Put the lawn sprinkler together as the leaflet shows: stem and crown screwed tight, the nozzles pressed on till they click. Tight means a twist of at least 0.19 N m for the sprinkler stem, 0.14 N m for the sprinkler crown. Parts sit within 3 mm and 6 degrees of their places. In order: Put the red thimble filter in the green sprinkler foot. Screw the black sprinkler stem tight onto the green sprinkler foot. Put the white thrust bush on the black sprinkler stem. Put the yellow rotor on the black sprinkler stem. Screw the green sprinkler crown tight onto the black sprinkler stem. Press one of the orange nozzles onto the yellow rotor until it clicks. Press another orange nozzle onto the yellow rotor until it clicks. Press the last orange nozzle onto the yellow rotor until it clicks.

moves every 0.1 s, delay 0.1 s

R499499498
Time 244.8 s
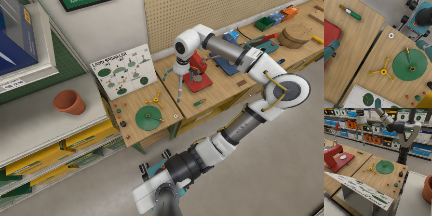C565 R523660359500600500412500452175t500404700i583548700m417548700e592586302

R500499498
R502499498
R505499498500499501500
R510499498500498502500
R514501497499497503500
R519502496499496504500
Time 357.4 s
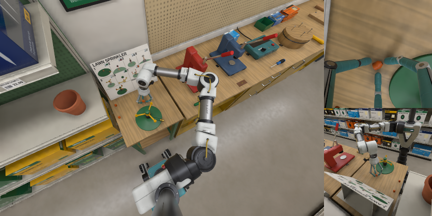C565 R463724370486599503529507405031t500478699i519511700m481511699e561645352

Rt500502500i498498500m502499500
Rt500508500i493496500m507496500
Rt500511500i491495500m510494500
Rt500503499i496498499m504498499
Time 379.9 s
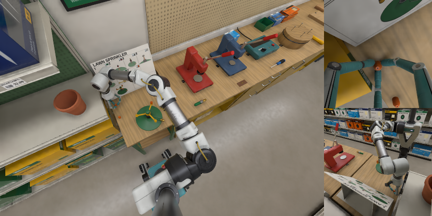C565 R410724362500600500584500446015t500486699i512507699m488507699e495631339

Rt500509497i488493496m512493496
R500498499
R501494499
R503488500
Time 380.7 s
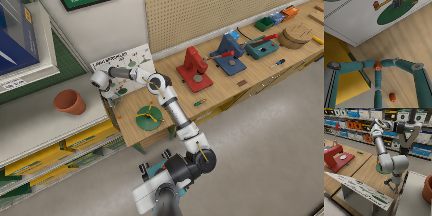C565 R412719363499600500584500446012t500487698i510507698m490506698e497628340

R501494499500500499500
hold
hold
hold
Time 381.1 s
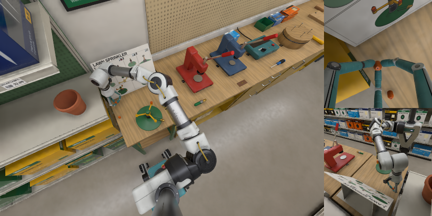C565 R412717363500600500584500446012t500487698i510506698m490506698e498627340

R509485497
R519471494
R532459486
R543456476
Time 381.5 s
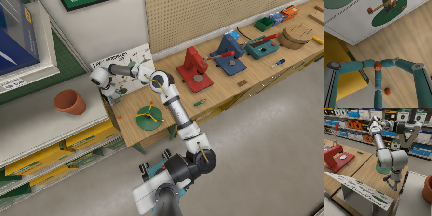C565 R416712362500600500584500446012t500487698i510506698m490506698e500625340

R550460467e553458502
R554465462
R555471457
R556476454
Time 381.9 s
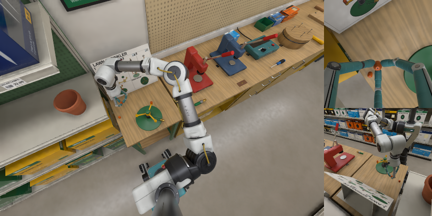C565 R430701353499600501584501446012t500487698i510506698m490506698e515611341

R556481453
R555486452i489493496m510492496e552479494
R549494455
R542501461
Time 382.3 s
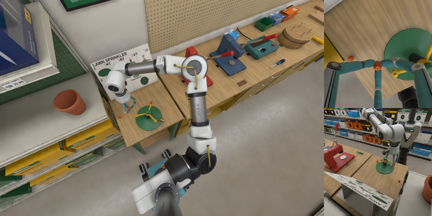C565 R447695339499600501584501446012t500486698i510506698m490506699e532603339

R528504473
hold
hold
hold
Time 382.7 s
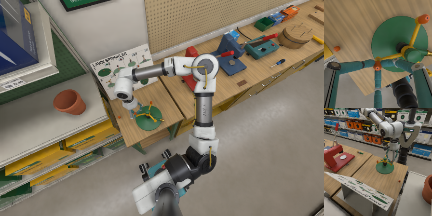C565 R456696331500600500584500446012t500486698i510506698m490506699e541600338

R500499498
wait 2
R500500499
R500501500
R499506500501500499500
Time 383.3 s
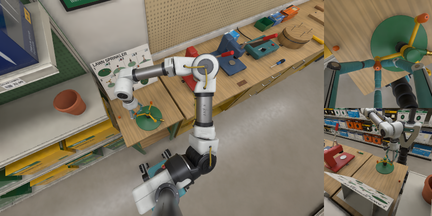C565 R456696331500600500584500446012t500486698i510506698m490506699e541600338

R499510500501500498500i490492495
R498512499501500497500
R498511498501500496500
R498510498
